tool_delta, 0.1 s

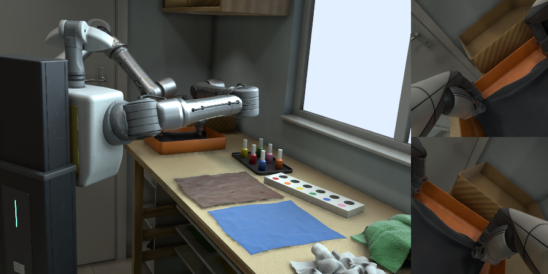R -3 471 1893, 3 100 -7, -41 7 91, 0, tips 17 43 135, 18 57 136, 7 48 68, -12 47 60. L -170 467 1808, 3 100 -7, 42 -7 -91, 0, tips 20 -57 132, 25 -72 135, 7 -72 134, -11 -70 132. Base. Camera 517, 1 25 97, 100 -5 0

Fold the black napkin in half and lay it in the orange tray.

R500501501500500500500t502519493i503482493m500499500r500499500 L500498503500500500500t500493497i498505499m500500500r500500500 B500500500
